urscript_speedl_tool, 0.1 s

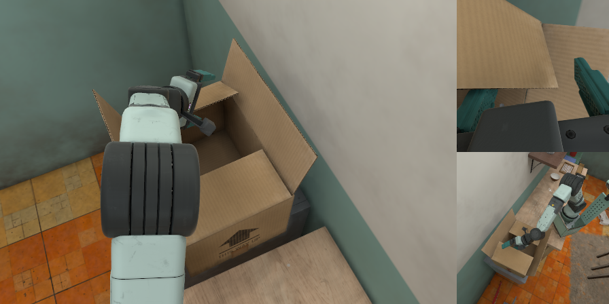R -88 728 589, 34 68 65, 35 -73 59, 94. Camera 1910, -3 85 52, 100 3 0

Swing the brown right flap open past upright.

speedl(in_tool([0.131, 0.142, -0.018, -0.07, -0.24, 0.43]), a=5)
rq_move(0)
